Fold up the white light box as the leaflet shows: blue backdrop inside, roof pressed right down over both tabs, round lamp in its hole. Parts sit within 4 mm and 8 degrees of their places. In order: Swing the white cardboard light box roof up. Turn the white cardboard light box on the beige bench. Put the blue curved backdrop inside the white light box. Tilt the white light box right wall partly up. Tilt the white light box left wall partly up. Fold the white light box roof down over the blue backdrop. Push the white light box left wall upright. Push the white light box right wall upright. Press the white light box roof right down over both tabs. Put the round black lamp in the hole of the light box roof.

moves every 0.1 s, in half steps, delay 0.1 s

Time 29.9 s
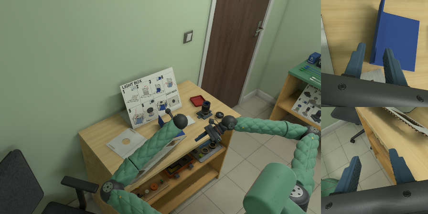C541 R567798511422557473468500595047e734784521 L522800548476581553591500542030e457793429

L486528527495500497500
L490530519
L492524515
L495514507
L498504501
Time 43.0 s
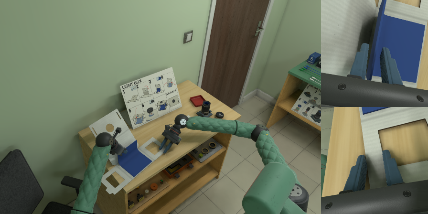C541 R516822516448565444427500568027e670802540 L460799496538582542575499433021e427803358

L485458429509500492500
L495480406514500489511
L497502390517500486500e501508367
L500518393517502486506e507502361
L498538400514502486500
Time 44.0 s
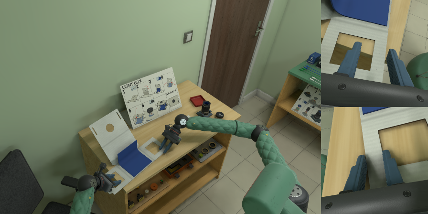C541 R516822516448565444427500568027e670802540 L455813451553561559575499433047e433795295

L496524464505500496500
L499514477503502497500
hold
hold
L503498500
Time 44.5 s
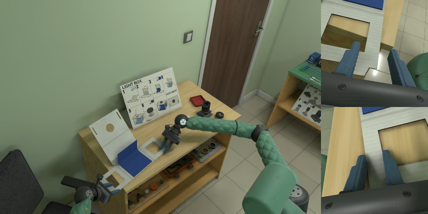C541 R516822516448565444427500568027e670802540 L455816447555559560574500433047e435791289

hold
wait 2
L507508505
L513518513
L518520516
L518516516
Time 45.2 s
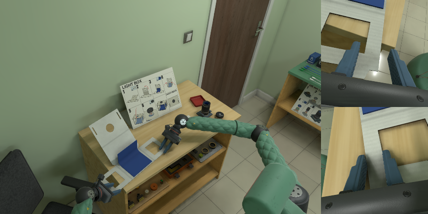C541 R516822516448565444427500568027e670802540 L457819449555559560574500433047e435794291

L517514514
L514512514
L510506509
hold
hold
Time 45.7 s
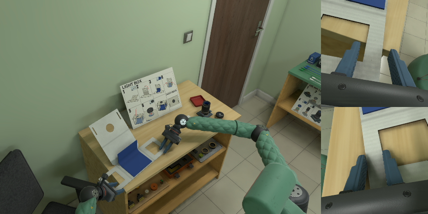C541 R516822516448565444427500568027e670802540 L459822452555559560574500433047e434798293

L502496499500500500493
hold
hold
L503496500500500500493
hold
L502498499500500500493
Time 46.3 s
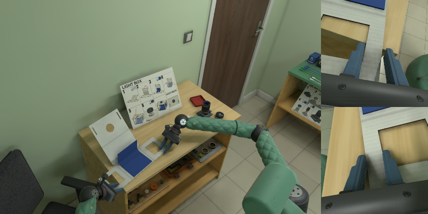C541 R516822516448565444427500568027e670802540 L459822452555558560574499433027e434798294

L502498499
L502496499500500500493
hold
L502496499500500500493
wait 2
R502498499509500490500 L503490500492500509500
R502492499519498482500 L504482499483500517500
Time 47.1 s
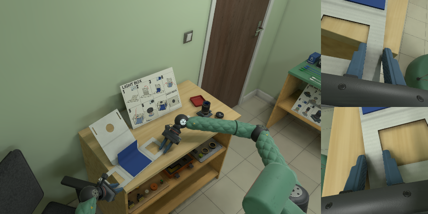C541 R516822516448565444427500568027e669801540 L459822452555559559574499433027e434798294

R500482497523498478500 L506476501477500522500
R499476496525498477500 L507472502475500523500
R498470494526498475500e448430509 L508470506474500525500
R496472493526498475500e445432506 L509472508474500525500
R494472489525498477500e440438503 L513474510475500523500
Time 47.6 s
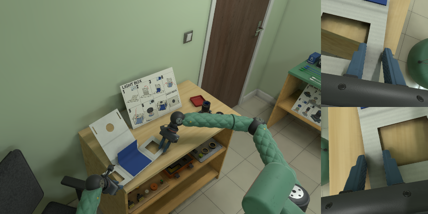C541 R516818515465585461426500567027e659783543 L460817453540581544575500433027e430798307

R494474487525500477500 L515474511474502522500
R493474485525500477500 L516476513474502522500
R490474485526500478500 L514476514475500523500
R489478483525500477500 L516478513475500523500
R489478483525500477500 L517478514474500522500
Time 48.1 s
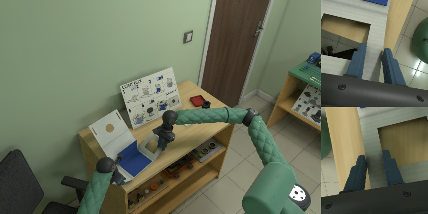C541 R513812513485598484426500567027e644767542 L462811455520595523575500433027e426798328

R489480483525500477500 L518480516474502522500
R489480483525500477500 L518482516474502522500e493476592
R490482482522500479500 L517484514475500520500e492456575
R493488485516500484500 L515486511483500514500e494452552
R501496494499500498500e483498496 L508494504498500501500e497468505
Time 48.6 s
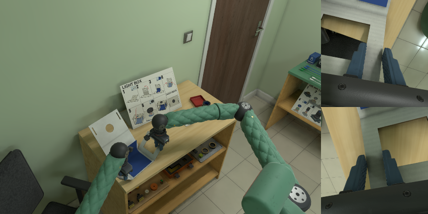C541 R510808509507600507426500567027e629754538 L465807459500600499575500433027e424789347

R507504502486500512500 L501504494514500488500e499494462
R512512508477500519500 L495512488522500482500
R513514510475500520500 L491514486523500478500
R515516511474500522500 L493516488525500477500
R513516510477500522500 L493516488525500477500e509526430
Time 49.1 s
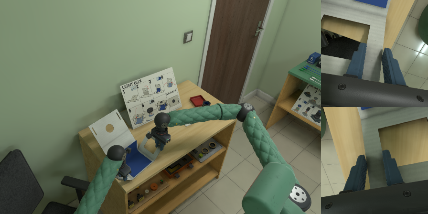C541 R513810512491599489426501567027e641764541 L463809456515598516574499433027e425790330

R510518509477500522500 L494518489525500480500e511526431
R510518509475502520500 L494518489525500480500
R509516508478502518500 L496514493522500482500
R508514506482502515500 L498512494518500485500
L499506496
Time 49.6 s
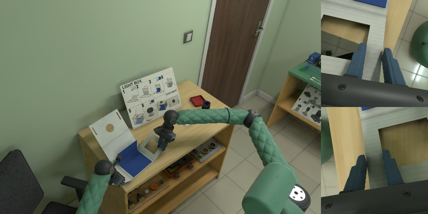C541 R515814514475593471426501567027e654777543 L461813454531589534574500433027e427792313

R503500500498500504500 L502500499503500497500
hold
hold
L503498500500500500517
hold
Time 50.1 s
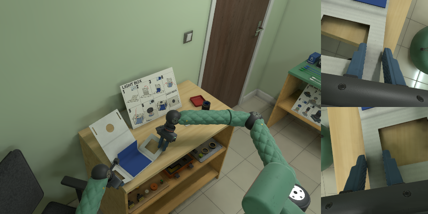C541 R515815514473591469426501567027e655778543 L461814454533587536574500433033e428792311

hold
L502496499
L500492497
L495478491
L488462489499498498500
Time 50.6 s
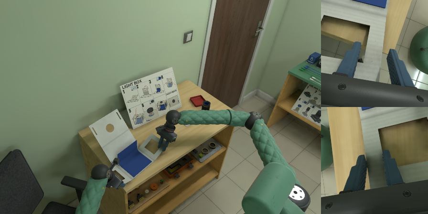C541 R515815514473591469426501567027e655778543 L460813453533587536574500433044e428792311

L471452506501496489500
L459450529502494477497
R502498499500500500500 L451456551503490469500
L450464562505488465500
L450468568506488464500
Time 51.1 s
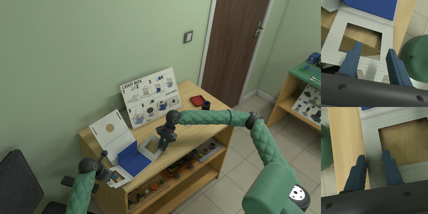C541 R515815514473591469426501567027e655778543 L449802462548578540577485438041e427794318

L448468569506488464497
L450468568505488465500e496526573
L447466568505488465500e497524575
L448466566505488465500
L448468566506488464496
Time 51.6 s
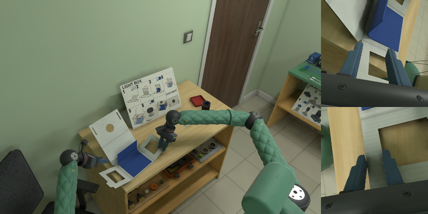C541 R515815514473591469426501567027e655778543 L435795479566558549574462445038e426800335

L447466568506488464500
L448468566505488465500
L447466568505488465500
L445464569506488464497
L447466565506488466500
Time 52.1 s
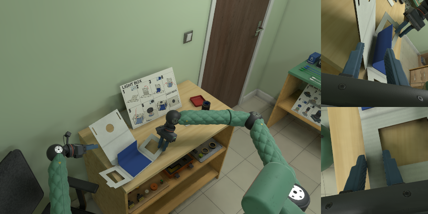C541 R515815514473591469426501567027e655778543 L419786499576529558562439450031e427805354

L450468562504490468500
L463472546504492473500
L476480533503494482500
L489488515
hold
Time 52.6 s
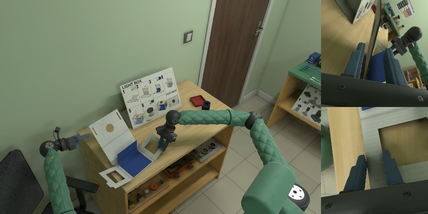C541 R515815514473591469426501567027e655778543 L411782508577515562553431451031e430806368

L503496500500498500500
hold
L503496497
L506496501
L519496510
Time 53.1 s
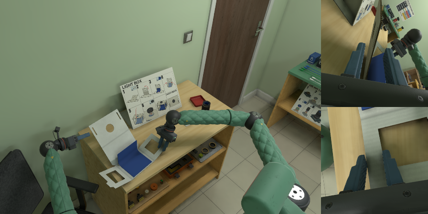C541 R515815514473591469426501567027e655778543 L411782508576515563553431452031e430807367

L532498523499500498500
L535500526
L531502521
L520500512
hold
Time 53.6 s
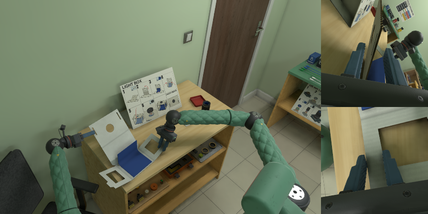C541 R515815514473591469426501567027e655778543 L418783514576515563553430452031e431808370

hold
L503496500500500500469
hold
hold
hold
L503496497
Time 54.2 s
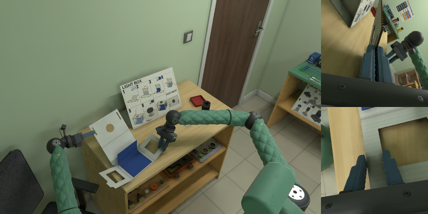C541 R515815514473591469426501567027e655778543 L418783514576515563553430452002e431808370

hold
hold
hold
L512486490509500511500
L523474481517500520500
L529468473523500525500e495500478
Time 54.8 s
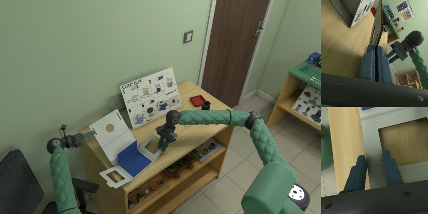C541 R515815514473591469426501567027e655778543 L419781513575515564556434450002e430808367

L531470472525500526500
L534472472524502529500
L535472471526502531500
L537474469526502531500
L538478468526500531500
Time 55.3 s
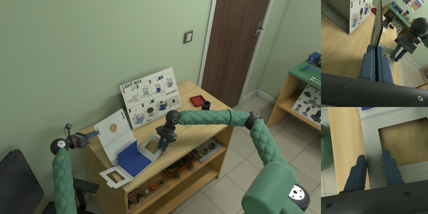C541 R515815514473591469426501567027e655778543 L427774506571518568569461438002e429809356

L538480468526500531500
L538484468526502531500
L538488468526502531500
L540490467526500531500
L539492465526500531500
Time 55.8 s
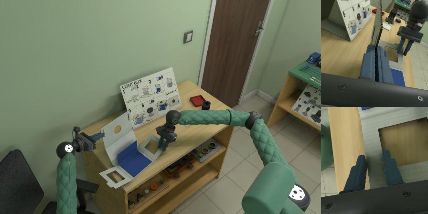C541 R515815514473591469426501567027e655778543 L436769497566520572574495433002e428811345

L539494465526502531500
L539498465526502531500
L538500468524500532500
L538504468524500532500
L536506468524500529500
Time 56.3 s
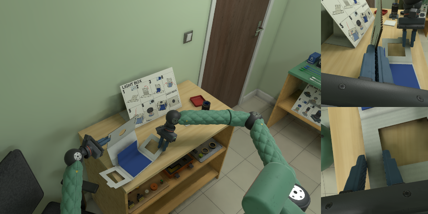C541 R515815514473591469426501567027e655778543 L447769488560518578571532437002e430814333

L536508468524500529500
L537510467523500531500e509516464
L537512469523500531500e509514464
L534516472524500529500e510516465
L533518470526500531500e513520466
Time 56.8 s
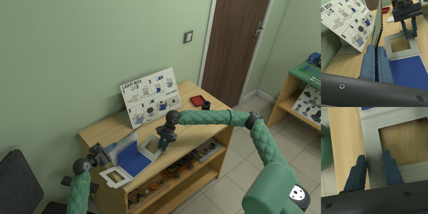C541 R515815514473591469426501567027e655778543 L455772480556515581559562448002e432817322

L531520472524500529500e514524470
L528518477520500527500e512522474
R503498500501500502517 L525516480516500523500e512524483
L514510488509498514500
hold
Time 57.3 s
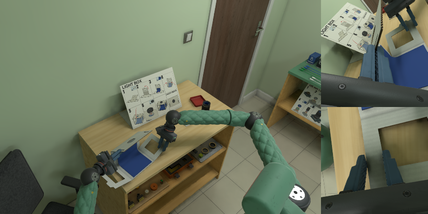C541 R515815514473591469426501567037e655778543 L462776474553512584545580460002e435821314

L502500499500500503500
R503494500
R507478505
R508462504498502501492
R498462478498514507500
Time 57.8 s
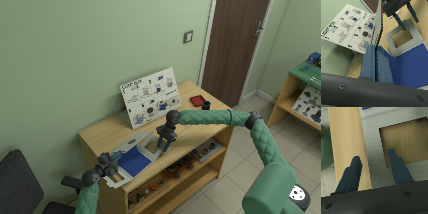C541 R515812515472591469426500568043e656777543 L462776474553512584544581460002e435821314

R481472446496526514500
R471484425497530518492
R466492419497532518500e483504498
R465496417497534518492e482502500
R465494417495534519500
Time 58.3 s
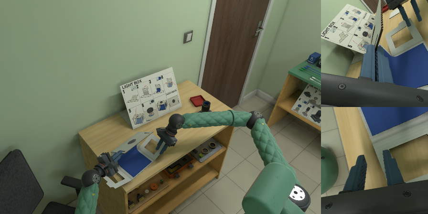C541 R509808499455586476445494583020e654776543 L461776474553512584544580460002e435821313

R466498422495532519493
R462494420495532519500
R460500421497532518495
R459500425497532518500
R455502423495534519497
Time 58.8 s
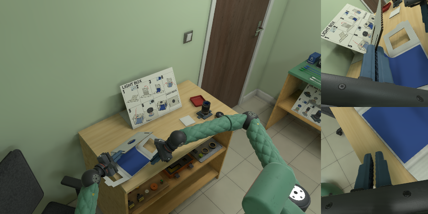C541 R498808479436576489472490596006e643779542 L461776474553512584544581460002e435821314

R449506426495534519500e412538482
R444508427495534519500
R441508432497532518500
R437512430497534518500
R432514434497534518500e384556451
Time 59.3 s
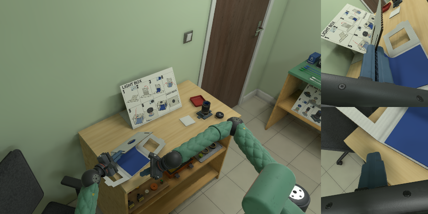C541 R483810460424565508503492600000e617791535 L461776474553512584544581460002e435821314

R432514437497532518500e386552444
R433514438497532518500e388552437
R435516440497530518500e395552434
R436518452497526515500e411546436
R445520475499518508500e438532453
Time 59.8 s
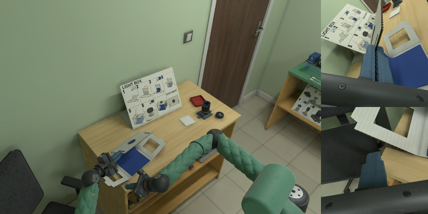C541 R463816443420552530534498594000e590802520 L461776474553512584544581460002e435821314

R455522499501510504500
R462520511500504503500
R471516511
R485508507
R497502503
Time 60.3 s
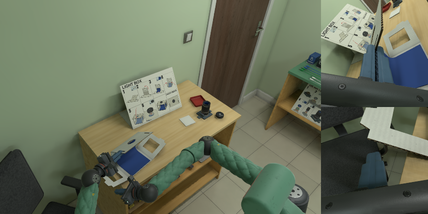C541 R454821444421551533538499592000e585806515 L461776474553512584544581460002e435821314

hold
hold
R498496501 L495494507496498495500
R495496504 L489488512491498489500
R492498506 L486486517486500486500
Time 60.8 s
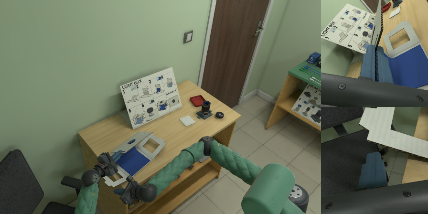C541 R453821445421551533538499593000e585806515 L461776475553512584546579459002e434821316

R494498508 L486488517486500486500
R495496507 L486490514487500487500
R495496504 L489490512488500489500
R497496503 L494494508
L500498503497498497500
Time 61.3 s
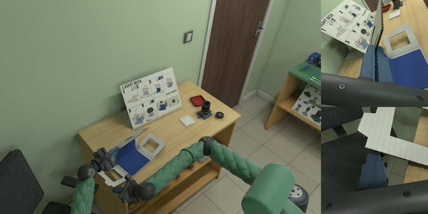C541 R451821447421551533538499593000e585806515 L457773479555515582554568451002e432818321

L503500500499498498500
hold
hold
R507478505
R510456509
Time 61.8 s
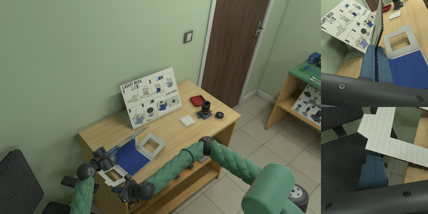C541 R451821447421551533538499593000e585806516 L456773479555514582555568451002e432818320

R516440516e507466515
R520436517
R522438523
R527440529
R534452534
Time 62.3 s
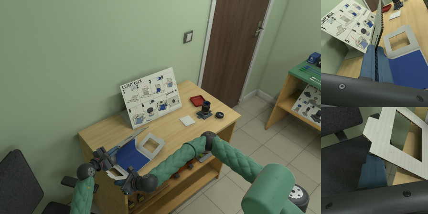C541 R456805452421551533538499593000e589797521 L456773479555514582555568451002e432818320

R539458541
R543468545e550484532
R542478548
R539486543
R532494533
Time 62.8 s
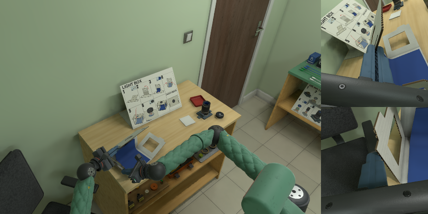C541 R465798463420551533538499593000e602793528 L457773479555515582555568451002e432818320

R518496519
hold
hold
hold
R506502498 L512508493506500511500
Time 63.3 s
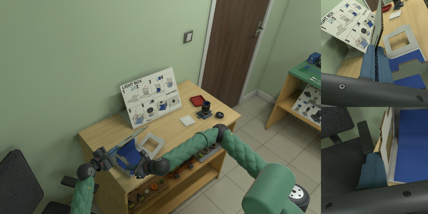C541 R468798466420551533538499593000e605793529 L456773479555514582555568452002e432818320

R507504496 L523518484515500521500
R506502495 L526524481523500528500
R503498497 L524528482524502529500
L520530486524502529500
L518530487526500531500
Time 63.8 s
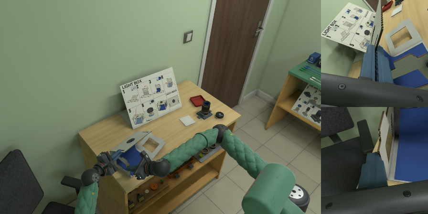C541 R469799465420551533538499593000e605794529 L461779475552510585537587467002e436825314

L517528489523500528500
L514524491519500523500
L509514495510500515500
hold
hold
